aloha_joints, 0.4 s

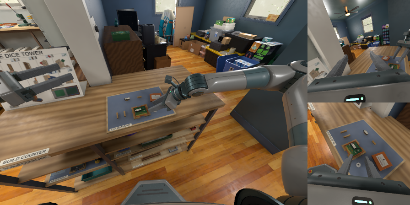R joints 95 44 -99 133 -114 45 34, 515 -18 51, 28 62 -73, 91 -41 1, 49. L joints 8 52 31 136 -92 57 -8, 523 339 266, 79 -61 -7, -61 -78 -12, 88. Torso joints 625. Camera 135 -3 472, 70 -4 -72, -5 -100 0
[0.142, 0.910, 0.545, 2.380, -1.607, 1.001, -0.136, 0.69, 1.654, 0.762, -1.733, 2.322, -1.998, 0.792, 0.593, 0.38, 0.625]

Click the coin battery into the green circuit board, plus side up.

[0.141, 0.910, 0.545, 2.381, -1.608, 1.000, -0.135, 0.69, 1.676, 0.800, -1.775, 2.267, -1.811, 0.702, 0.303, 0.38, 0.625]
